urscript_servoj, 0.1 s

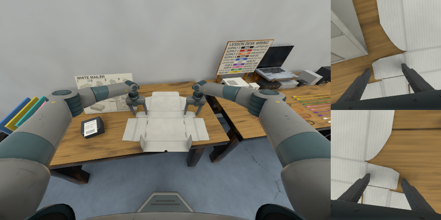R joints 76 27 -98 64 -92 70 -142, 728 -209 21, 0 7 -100, 1 -100 -7, 90. L joints 76 27 -97 65 -93 70 -141, 727 204 21, 0 -7 -100, 0 -100 7, 90. Torso joints 772. Base. Head 0 47. Camera 139 0 697, 68 0 -73, 0 -100 0
servoj([1.3294, 0.4679, -1.7034, 1.1238, -1.6129, 1.2182, -2.4796]) # right
rq_move(76) # right
servoj([1.3237, 0.4674, -1.6915, 1.1354, -1.6237, 1.2197, -2.4606]) # left
rq_move(76) # left
set_torso([0.772])
set_base([0.000, 0.000, 0.0000])
set_head([0.0005, 0.8187])

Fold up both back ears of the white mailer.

servoj([1.3184, 0.4529, -1.7064, 1.1146, -1.6224, 1.2059, -2.4713]) # right
servoj([1.3122, 0.4514, -1.6943, 1.1253, -1.6330, 1.2079, -2.4522]) # left
set_base([0.000, 0.000, 0.0002])
